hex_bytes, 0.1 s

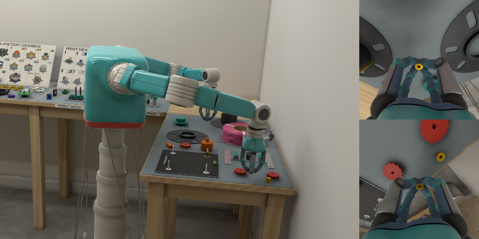R 293 562 1360, 1 100 0, -12 1 -99, 9, tips 0 -10 123, 11 0 123, 0 12 123, -11 0 123. L 171 548 1948, 0 100 1, -1 1 -100, 9, tips 0 11 122, 12 0 123, 0 -11 123, -11 0 123. Base. Camera 1471, 2 28 96, 100 -6 0

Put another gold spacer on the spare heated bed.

8008017C6800800800FFF800800800800800800800800800800800800800800800800800800FFF800800800800800800800800800800800800800800800
